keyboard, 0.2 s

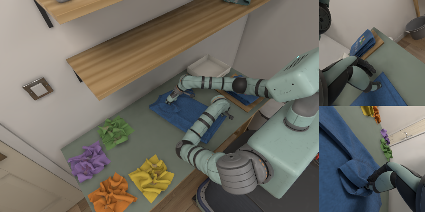R 7 915 742, -15 96 24, -85 0 -53, 0, tips 13 34 104, 18 41 105, 3 40 106. L 324 902 638, 0 100 0, -64 0 -77, 26, tips 13 -20 105, 18 -58 106, 3 -58 105. Base. Camera 1720, -5 78 62, 100 7 0

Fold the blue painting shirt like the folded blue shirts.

R> r1 thumb -4 -28 15 index 2 24 11 middle -1 18 5
